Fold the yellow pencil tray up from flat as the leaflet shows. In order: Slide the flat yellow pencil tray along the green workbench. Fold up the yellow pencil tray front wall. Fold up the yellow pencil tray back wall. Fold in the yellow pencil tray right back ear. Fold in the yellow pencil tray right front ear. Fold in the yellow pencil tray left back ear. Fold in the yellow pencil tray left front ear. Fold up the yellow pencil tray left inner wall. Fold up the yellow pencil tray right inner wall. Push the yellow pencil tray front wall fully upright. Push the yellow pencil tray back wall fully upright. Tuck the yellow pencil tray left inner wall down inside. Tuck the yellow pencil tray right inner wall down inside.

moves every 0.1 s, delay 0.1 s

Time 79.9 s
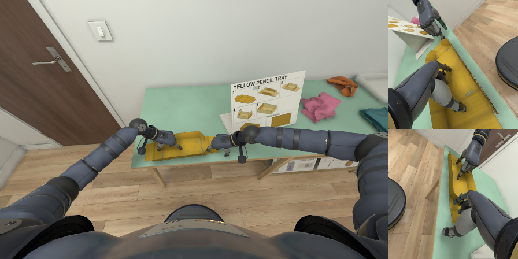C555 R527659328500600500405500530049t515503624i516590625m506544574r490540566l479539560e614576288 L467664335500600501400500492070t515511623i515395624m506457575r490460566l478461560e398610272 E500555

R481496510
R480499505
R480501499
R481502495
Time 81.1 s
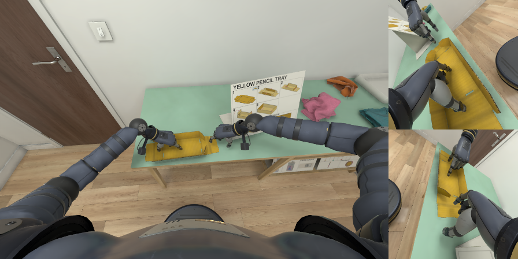C555 R531654338500600500405500530049t515503624i515591625m506544574r490540566l479539560e613574290 L467664335499600501400500492070t515511623i515395624m506457575r490460566l478461560e398610272 E500555

hold
hold
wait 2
R482491505500494499500t500495500i500505500 L500497500
R463481509500487499500t500487499i500513499 L502481502i502514503
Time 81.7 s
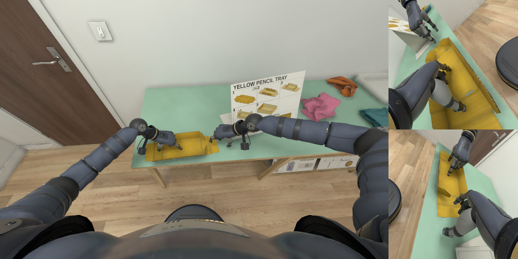C555 R530654338500600500404500529049t515503624i515591625m506544574r490540566l479539560e613574290 L467664335499600501400499492069t515510623i515396624m506457575r490460566l478461560e398610272 E500555

R455478509500485499500t500486498i501513498 L495463501t500501500
R455481504499485499500t500491499e467495528 L485455498500499501500t499492502i499501500
R455485500500485498500 L474465502500493500500t499490501i498500499
R454491497500485498500 L466479510500487499500t499492501i498499499
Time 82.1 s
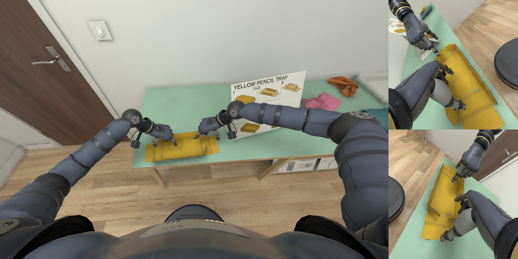C555 R511645340502600500400502506070t515488623i515602625m506544574r490540566l479539560e601572301 L463649334497600500401497490058t516505624i516408627m506457575r490460566l478461560e394606273 E500555

R454502494500487499500 L462491517500485499500t499496500
R457513493500489500500 L462497521500484499500t500497500i500500499m500500499
R473529495500493500500e470516506 L463502522500484499500t501485501i501513501m500500497r500499498l501500498
R489540497 L465506520500485499500t500497500i500502500m500500499r500499500l501500500
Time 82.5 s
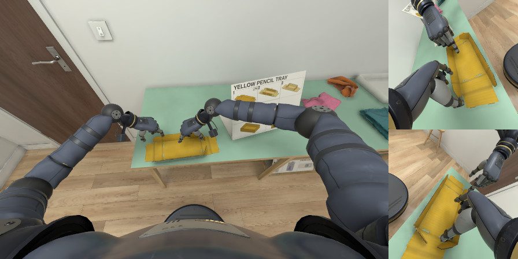C555 R492648338503600500401503487069t515488623i515601625m506544574r490540566l479539560e584576309 L446645342498600500406498467050t515497625i515409626m506456574r490460566l478461560e386601268 E500555

R498538499 L473517515500484499500t501486500i501513500m500500498r500500498l500500498
R501531499 L483526510501485500500t500506499i500494499m500500502r500500501l500500501
R501525500 L492520505501491500500
R501520500
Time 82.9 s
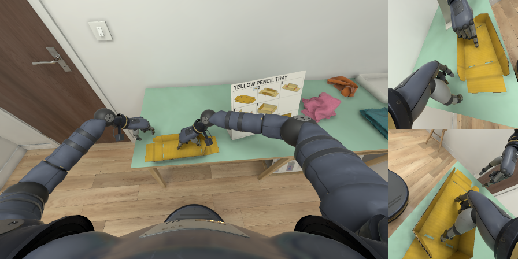C555 R490663337503600500401503487069t515488623i515601625m506544574r490540566l479539560e577584308 L436653348500600499415500447040t516491625i515415626m506457574r490460565l479461559e384601265 E500555

R502515499i499505498
Ri499506498
Ri500506498
Rt501499500i500507498
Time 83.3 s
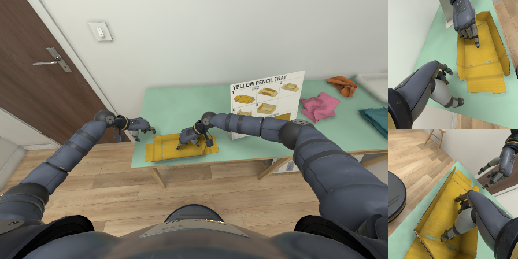C555 R490664338500600501401500486070t514488623i515602625m506544574r490540566l479539560e576587307 L435653349500600500416500446048t515496624i515410625m506456575r490460566l479460560e384602265 E500555

hold
Ri499507498
L498502502
Rt501500500 L498502503
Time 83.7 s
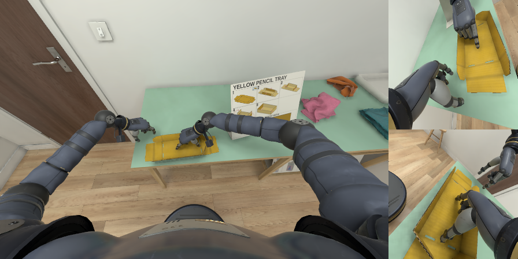C555 R490664338500600501401501487074t515487623i515608623m506544574r490540566l479539560e576587307 L435653348500600500416500446048t515496624i515410625m506456575r490460566l479460560e384602265 E500555

hold
Ri500502499
Rt501501501i500501500
hold
Rt501502501 L499507501
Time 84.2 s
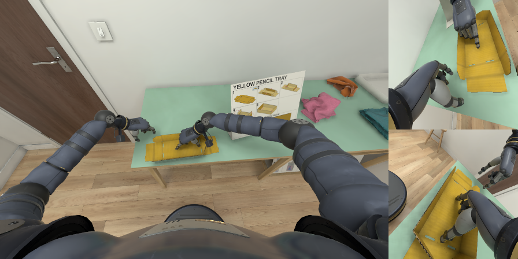C555 R490664338501600501401501487074t515487623i515608623m506544574r490540566l479539560e576587307 L435653349500600500416500446048t515496624i515410625m506456575r490460566l479460560e384602265 E500555

Ri501500500 L499520499
Ri501499501 L501524492
L503513481
Ri500498501 L505500477
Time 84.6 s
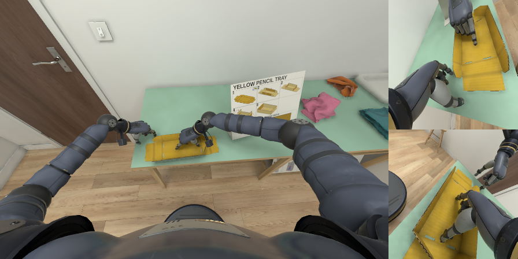C555 R490664338501600501401501487074t515487623i515608623m506544574r490540566l479539560e576587307 L435660347500600500416500446048t515496624i515410625m506456575r490460566l479460560e385604263 E500555

R502512499t501502501i500498501 L509496480
L513495486
Rt501503501 L516496490
Ri500497501 L518498494
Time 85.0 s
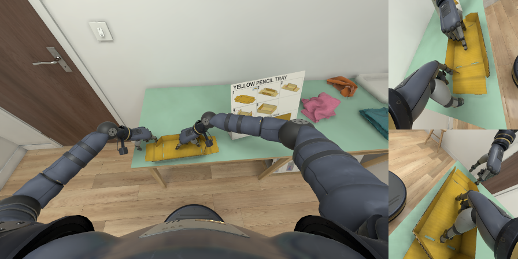C555 R490664338501600501401501487074t515487623i515607623m506544574r490540566l479539560e576587308 L439658338500600501416500446048t515496624i515410625m506456575r490460566l479460560e382603257 E500555

L519500499
Rt500503501 L519501505
Rt500504501i500496501 L519502509
Ri501496502 L505502505i500499500
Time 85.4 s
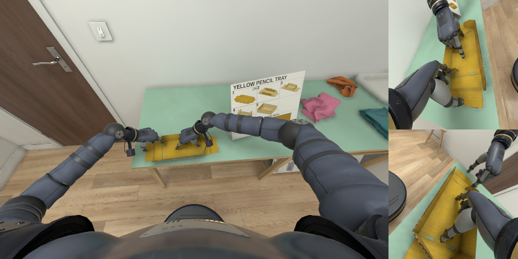C555 R490664338500600501401501486074t515487623i515608623m506544574r490540566l479539560e576587308 L448658336500600500416500446048t515496624i515410625m506456575r490460566l479460560e385605259 E500555

Rt501504501i501495502 L480500491
L466497481
Ri500494502 L470495479
Ri500494502 L479495480
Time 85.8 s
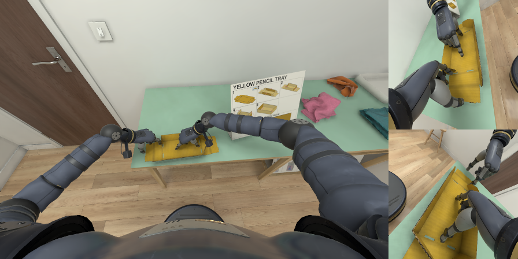C555 R490664338501600501401501487073t516488622i516608623m506544574r490540566l479539560e576587307 L442657333500600500416500446049t516497624i515409626m506456575r490460566l479460560e381602254 E500555

Ri500494502 L482495481
L483495475
Rt500503500i500493502 L486497463
Rt500501499 L493504456
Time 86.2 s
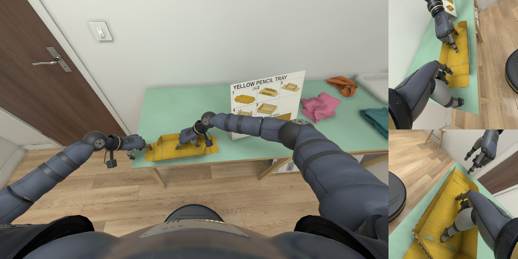C555 R489664338500600501401500487073t515487622i515607623m506544574r490540566l479539560e576587307 L434654322500600501416500446049t515497624i515409625m506456575r490460566l479460560e372592245 E500555

Rt499499499i500493502 L504514460
Rt500496499i501492503 L514518475
Rt500496499i501492502 L522515494
L520509511
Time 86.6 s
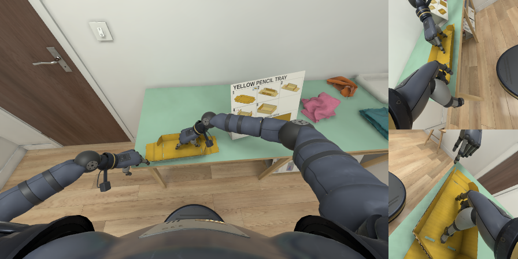C555 R489665338499600501401499487074t515486621i515607623m506544574r490540566l479539560e576587307 L435658306500600501416500446049t516497624i515409625m506456575r490460566l479460560e367585236 E500555

L509503524
L502498528
L503495525
Ri501496501 L508494521
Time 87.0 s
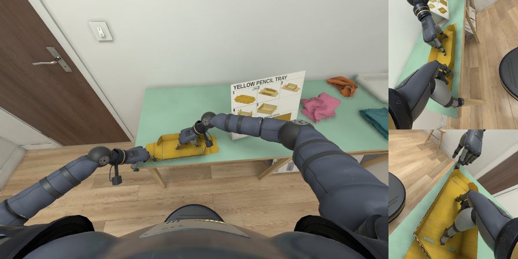C555 R489664338499600501401499487075t515484620i515604624m506544574r490540566l479539560e576587307 L440660313500600500416500446049t516497624i515409626m506456575r490460566l479460560e373595240 E500555

L513495517
Ri501497501 L516497513i499500500
L518499509
L519501504
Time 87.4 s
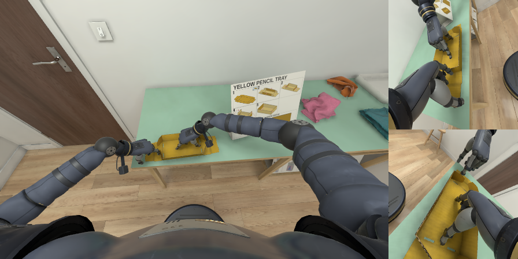C555 R489664338499600501401499487075t515484620i515604624m506544574r490540566l479539560e576588307 L446657320500600500416500446049t516497624i515409626m506456575r490460566l479460560e378600246 E500555

Ri501497501 L519502500
Rt499500500 L506502501
Ri501498501 L480501507i501500499
Ri502498501 L460498511i501500500e484482495
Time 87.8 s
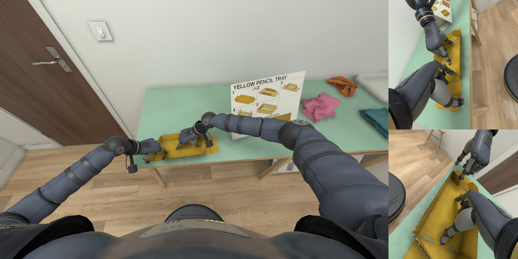C555 R489665338499600501401499487075t515484620i515604624m506544574r490540566l479539560e576587307 L452658321500600500416500446049t515497624i514410626m506456575r490460566l479460560e381604248 E500555

L456493510
L467492510500502499500t500497497i500506492
L485497512500507499500t501491491i501512483
L499503513500510499500t500489483i501510484
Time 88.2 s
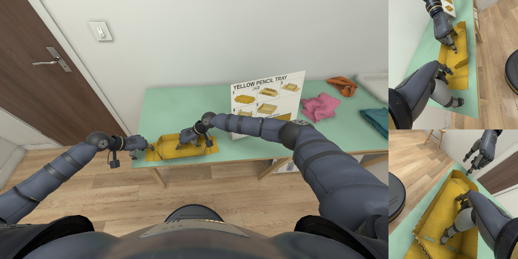C555 R490665338499600501401499487076t515484620i515606624m506544574r490540566l479539560e576587307 L436655325500600501415501447046t516496624i515412624m506456575r490460566l479460560e375596247 E500555

L504505513500511498500t500493487i500502492
L503506512501511498500i500501497
Ri501496502 L502509510501511499500t499500501i500501499m500500499
L501511508500511499500t500496500i501506498m500500497r500500498l500500498
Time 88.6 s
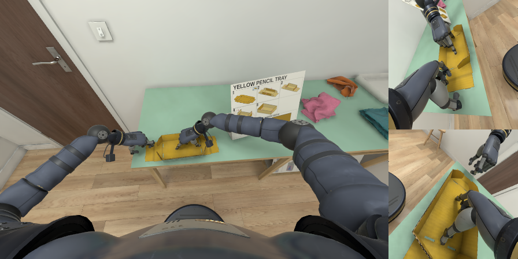C555 R489665338499600501401499487076t514484620i516606624m506544574r490540566l479539560e576587307 L436656330503600501408503462031t516485608i516422608m506456575r490460566l479460560e377599253 E500555

Ri501495502 L501512506500511498500t500499499i500501500m500500499r499500500l500501500
Rt500499500 L500513503500511498500t500496497i500503499m500500499r500500499l500500499
L499514501501511498500t500501498i499497500m500500502r500500501l500500501
L499511502501509499500
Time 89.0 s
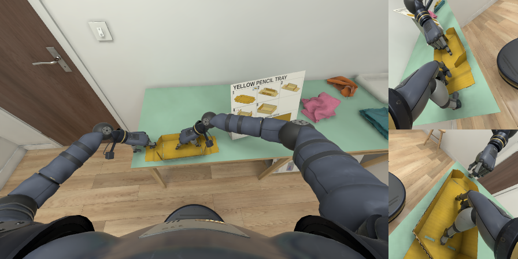C555 R489665338499600501401499487076t514484620i516607623m506544574r490540566l479539560e576587307 L437661332506600501403506478027t516482608i516425607m506456573r490460565l479461559e381602258 E500555

Ri500494502 L500506501500505500500
L500502501i500499501
Rt500501500
hold
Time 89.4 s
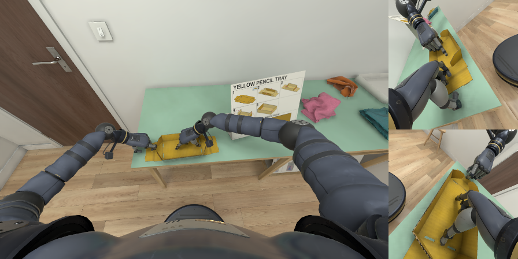C555 R489665338499600501401499487077t514483620i515607623m506544574r490540566l479539560e576587307 L437664332507600501401507487029t516483607i516422607m506456575r490460566l478461560e383603260 E500555

Rt501501500i501493502 L501505501
L502513501
L504515501
Ri501492503 L507509502
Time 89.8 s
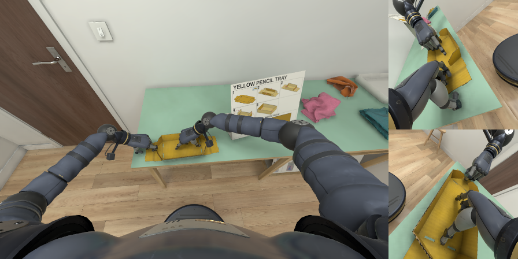C555 R489665338499600501401499487077t515484620i515607623m506544574r490540566l479539560e576587307 L438667332507600501401507487029t516483607i516422608m506456575r490460566l478461560e384604260 E500555

L508503502
Rt500499500 L508503502
L507501502
L504498501
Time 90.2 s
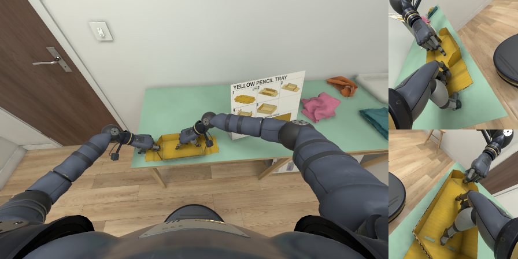C555 R489665338499600501401499487077t515483620i515606624m506544574r490540566l479539560e576588307 L441668333506600501401506487029t516483607i516422608m506456575r490460566l478461560e386605261 E500555

Ri501492502 L502494501t501500500
L502490501
Rt500501500 L504486501t501499500
Ri500492503 L507482502
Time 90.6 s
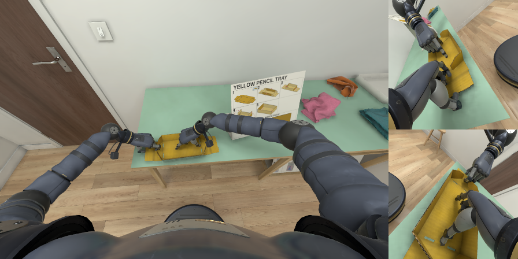C555 R489665338499600501401499487077t515483620i515606623m506544574r490540566l479539560e576588307 L441664332506600501401507487030t516485607i516422608m506456575r490460566l478461560e385605261 E500555

L510480502
Ri500491503 L513480503t500498499
L516481503
L519482504t500498499
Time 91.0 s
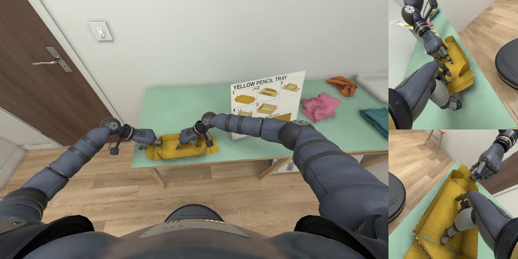C555 R490665338499600501401499487077t514483620i515606624m506544574r490540566l479539560e576588307 L446656333506600502401507487030t516484607i516422608m506456575r490460566l478461560e384603262 E500555

L520485504500499497500
L520488504500499493500t500499499
Rt501500500 L519493504501500489500
Ri501491503 L519500504502500485500
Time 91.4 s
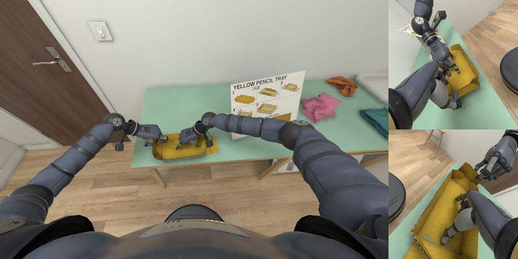C555 R489665338499600501401499487076t514483620i515606624m506544574r490540566l479539560e576588307 L455649334513599502402514486028t516482606i516422608m506456575r490460566l478461560e386604265 E500555

L521507504502500483500
L523512505502500483500t500501500
L520513505502500485500
L512514503502500488500
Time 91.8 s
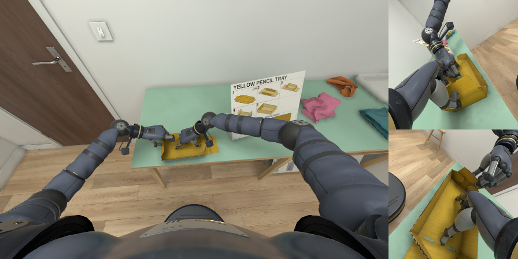C555 R489665338499600501401499487076t515483620i515605624m506544574r490540566l479539560e576588307 L466651336537593505408538487028t516482606i516422608m506456575r490460566l478461560e393610263 E500555

L505513502502500491500t500501500
L502510501501500494500
L495503501500500499500t499508507i499495506
L481492499498500509500t499510508
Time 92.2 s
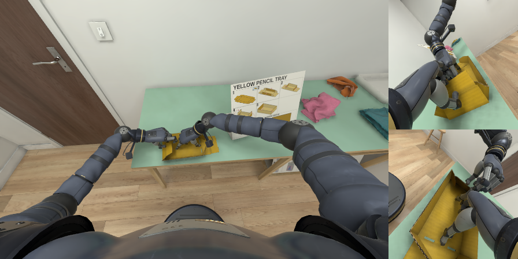C555 R489665338499600501401499487076t515483620i515605624m506544574r490540566l479539560e576588307 L468655336548587507413549488028t516483606i516422608m506456575r490460566l478461560e398615261 E500555

Ri501492503 L471482497497500516500t498509507i499495507
L468478497497500518500t500507509i500494512
L473478498497500518500t501506510
L485479499497500518500t502502508i501497506
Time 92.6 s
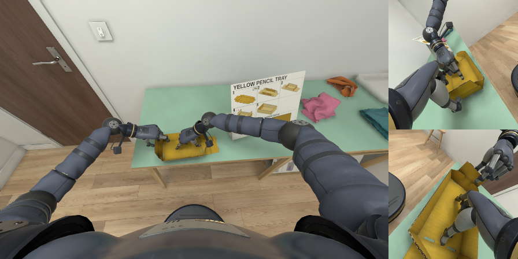C555 R489665338499600501401499487076t515483619i515605624m506544574r490540566l479539560e576588307 L456647334527596504405527487046t515495619i515412622m506456575r490460566l478461560e388607261 E500555

L495483501498500514500t502500503i500498501
L499492501499500507500t501500501
Li500499500
Ri502493503 Lt498501500
